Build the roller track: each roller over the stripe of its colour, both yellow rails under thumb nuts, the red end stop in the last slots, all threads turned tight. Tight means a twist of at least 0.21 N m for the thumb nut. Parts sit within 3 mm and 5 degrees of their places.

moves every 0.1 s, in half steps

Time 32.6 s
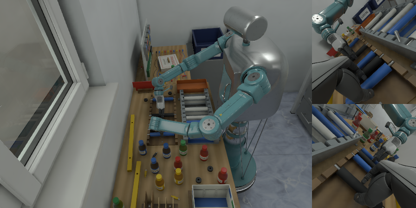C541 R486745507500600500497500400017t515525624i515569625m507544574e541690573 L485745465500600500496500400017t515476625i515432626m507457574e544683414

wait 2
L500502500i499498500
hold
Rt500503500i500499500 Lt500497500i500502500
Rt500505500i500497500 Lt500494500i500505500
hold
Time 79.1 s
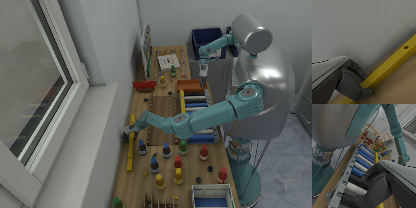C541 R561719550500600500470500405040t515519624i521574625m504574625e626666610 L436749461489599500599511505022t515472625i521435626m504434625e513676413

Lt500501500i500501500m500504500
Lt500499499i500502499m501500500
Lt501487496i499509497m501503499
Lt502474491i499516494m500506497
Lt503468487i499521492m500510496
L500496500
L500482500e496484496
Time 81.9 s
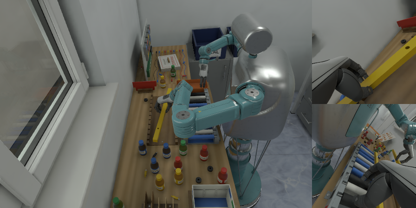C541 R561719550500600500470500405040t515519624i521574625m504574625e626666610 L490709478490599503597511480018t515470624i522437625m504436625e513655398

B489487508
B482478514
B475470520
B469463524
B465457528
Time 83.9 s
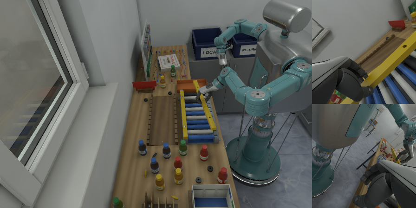C541 R601719581500600500495500400040t515519624i521574625m504574625e648666657 L551709493489599500599511506018t517470624i522437625m504437625e593655422

hold
L500500500
L509506505500502500500
L521514512500504500500t503470488
L538530520500506500500
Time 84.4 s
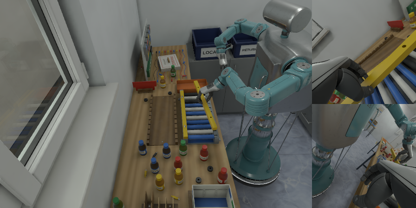C541 R601719581500600500495500400040t515519624i521574625m504574625e648666657 L553711494489599500599511505018t518470624i522437625m504437625e593656423

L551544526500508500500
L558552530500510500500
L554554528500510500500
L539544522e492526521
L521530512500502500500
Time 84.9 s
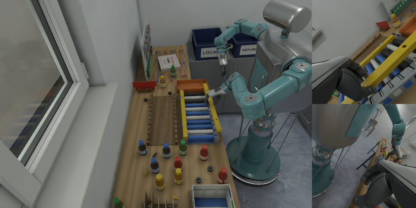C541 R601719581500600500495500400040t515519624i521574625m504574625e648666657 L566724501489599501599511498018t517470624i522437625m504437625e591665427

L509514505t502470488
hold
hold
hold
L498500498498506496500
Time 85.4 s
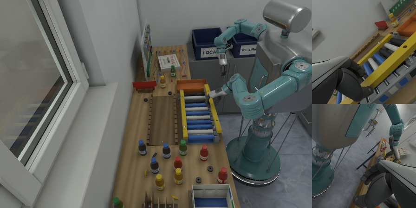C541 R601719581500600500495500400040t515519624i521574625m504574625e648666657 L567726502489599501599511497018t517470624i522437625m504437625e591666428

L496500496497510492500
L496500496497508494500
hold
hold
hold
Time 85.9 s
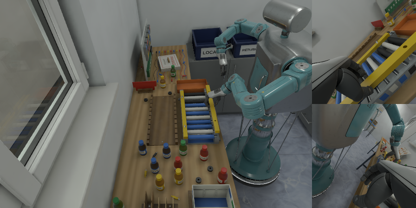C541 R601719581500600500495500400040t515519624i521574625m504574625e648666657 L566726501493600500599507492018t517470624i522437625m504437625e592665427

L502500500502500500500
L502504502502498500500
L502506502502498500500
L500508502
L500508500
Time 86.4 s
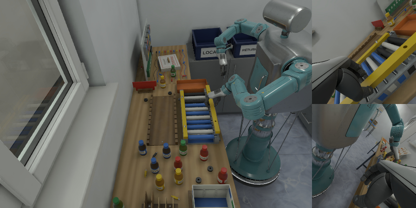C541 R601719582500600500495500400040t515519624i521574625m504574625e648666657 L566727501493600501599507493018t517470624i522437625m504437625e592666427

L500510500
L500510500
L500510500
L500510500
L500512500
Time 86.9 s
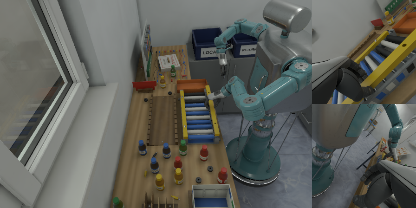C541 R601719581500600500495500400040t515519624i521574625m504574625e648666657 L566730501493600501599507493018t517470624i522437625m504437625e592668427

L500512500t501470488
L500510500
L500510500
L502510500
L502510500
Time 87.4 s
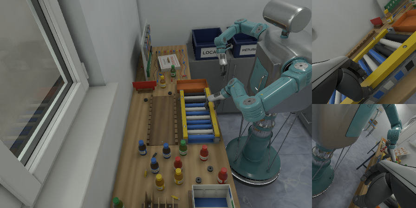C541 R601719581500600500495500400040t515519624i521574625m504574625e648666657 L566733501493600501599507493018t516470624i522437625m504437625e593670427

L500510500
L500512500e498500504
L500512500
L500506500
hold
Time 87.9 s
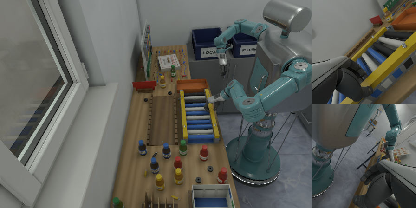C541 R601719582500600500495500400040t515519624i521574625m504574625e648666657 L566736501493600501600507493018t516470624i522437625m504437625e593671428

L500500500
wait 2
Lt500484495i499511497m501505498
Lt501500500i500501500m500501500
L500498500t500501500i500499500m500499500
Lt500501500i500499500m500498500
Lt500501500i500498500m500498500
L500498500t500502500i500497500m500497500
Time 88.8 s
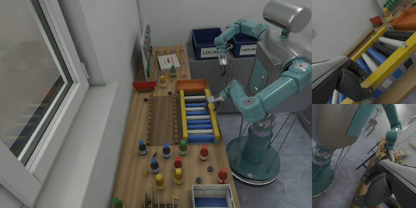C541 R601719581500600500495500400040t515519624i521574625m504574625e648666657 L566736501493600501599507493023t516473624i522435626m504435625e593671428

R496494500 L500486500t499505500i500494500m500496500
R490488501 L500470496t499504500i499496500m500496500
R476484505500506500500 L496454480500506500500
R460484506500512500500 L489448459500512498500
R445486508500518500500 L480458432500516498500e547450420
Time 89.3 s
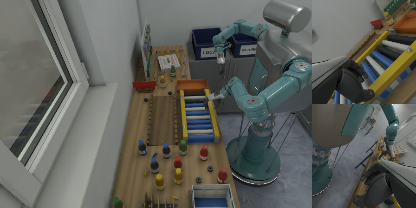C541 R596716583500600500491500400040t515519624i521574625m504574625e646667656 L565728497493600501599507489032t516477624i521430626m504430625e595665421

R433490512500520500500 L474474410500518498500e567454412
R429494512500522500500 L470484399500520498500
R427496512500522500500 L472486396500522496500
R429498512500522500500 L472484396498522496500
R429500512500522502500 L470484399498522498500
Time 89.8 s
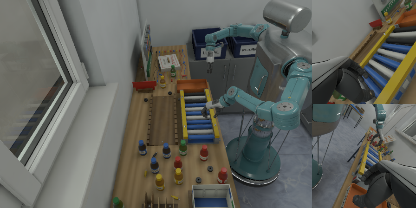C541 R577715586501600499472500404040t515519624i521574625m504574625e637673652 L558722471496600502595504470032t516477624i521430626m504430625e616656400

R429504512502522502500 L470484399498520498500
R429504514502522502500 L470484399500520498500
R437504511500520500500 L471486403500522498500
R449506510500516500500 L474486408498520498500
R466508506500510502500 L482490430498516498500e519490492
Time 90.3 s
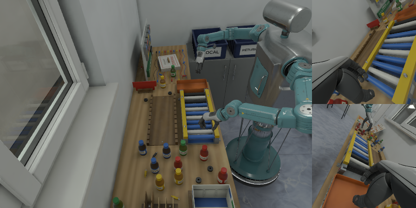C541 R560716589501600500454500411040t515519624i521574625m504574625e629677647 L550718445498600502588503453032t516477624i521430626m504430625e630653393

R480508504500506502500 L489492457498510500500
L494496481
R498502500
hold
hold
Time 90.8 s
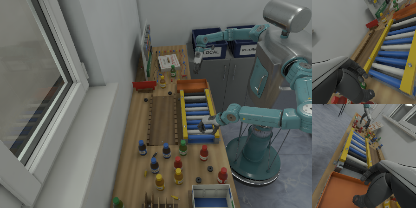C541 R557717589500600500452500412040t515519624i521574625m504574625e628678647 L549717439498600501586502450032t516477624i521430626m504430625e631652392

B504500503
B514499511
B529498522
B542497533
B552497540
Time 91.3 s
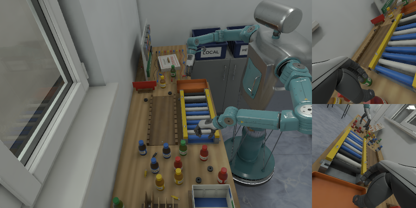C541 R538717581500600500459500409040t515519624i521574625m504574625e608678645 L541717431498600501590502457032t516477624i521430626m504430625e628652391

B556497544
L500500498 B556496544
B552496541
B543497534
L502500500500502500500 B530498524
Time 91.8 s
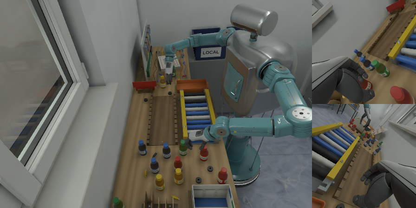C541 R504717563500600500473500404040t515519624i521574625m504574625e560678635 L529717415498600500595502470032t516477624i521430626m504430625e620652387

B516499513
L506496501500500500500
hold
hold
hold
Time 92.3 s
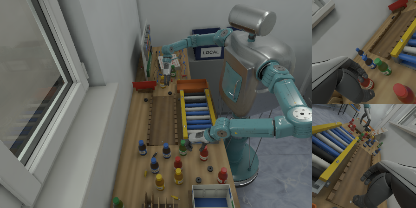C541 R500717560500600500475500403040t515519624i521574625m504574625e554678633 L528717412498600501596502472032t516477624i521430626m504430625e619652387

hold
hold
hold
R488506497500504500500 L501504494t499505500i500495500m500495500
R469512495500508500500 L500512486500502500500
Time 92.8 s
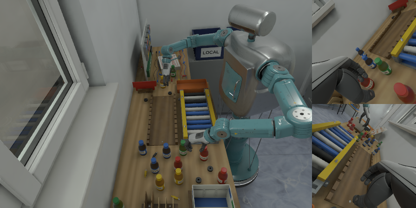C541 R498718560500600500473500404040t515519624i521574625m504574625e554678632 L528718411498600500596502471037t515479624i521427626m504427625e619652387

R443522492500516500500 L501522474500506500500
R422530491500522500500 L502530462500508498500t500501500
R410536488500526500500 L504540449500508498500
R406536486500528502500 L504546443500510500500
R404538487500528502500 L504548443500510500500
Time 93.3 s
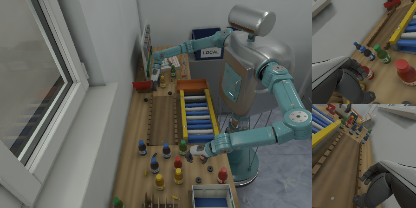C541 R476726557501600499453500412040t515519624i521574625m504574625e545683620 L529727399499600501593501464042t515482624i521425626m504425625e618654387

R404540489500528502500 L504548445498510498500
R410546488500526502500 L503546453498508498500
R420546489502524502500 L502542462498508500500
R443540492502516502500 L503532475
R468530498500508502500 L503522488
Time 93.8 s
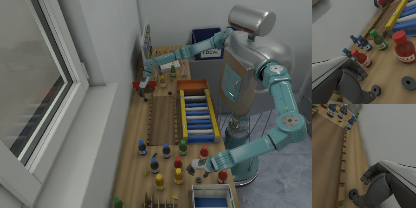C541 R457737554501600500437500422040t515519624i521574625m504574625e536684601 L530738389500600500591500458042t515482624i521425626m504425625e614659388

R488518499 L502510496500500500500
hold
hold
hold
R498510502502500500500 L500512500
R498522504 L500522502
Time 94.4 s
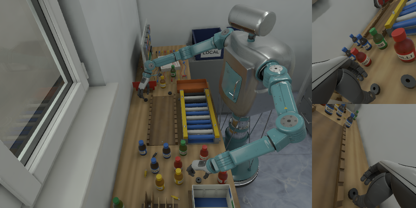C541 R456740555500600500437500423040t515519624i521574625m504574625e536684598 L530740389500600500591500458042t515482624i521425626m504425625e613660388

R500530502 L500530502
R500532500 L500530500
R500532500 L500532500
R500532500 L500532500
R500526500 L500524500
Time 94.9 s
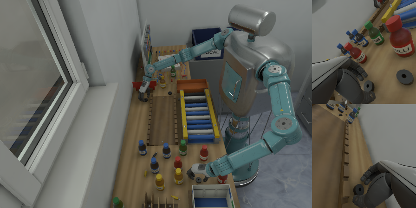C541 R456748555500600500437500423040t515519624i521574625m504574625e536686594 L530748389500600500591500458042t515482624i521425626m504425625e611664389

R500516500 L500516500
R500506500 Le492496501
hold
hold
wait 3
Rt500504500i500496500m500495500 Lt500494500i500506500m500505500
